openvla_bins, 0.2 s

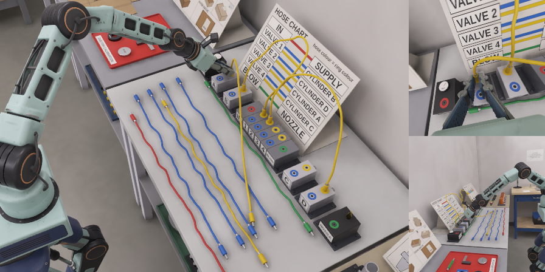R 79 -228 1568, 63 22 74, 46 67 -59, 12. Base. Camera 1121, 0 -65 -76

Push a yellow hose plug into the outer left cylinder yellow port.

128 128 128 129 128 128 0 128 128 128
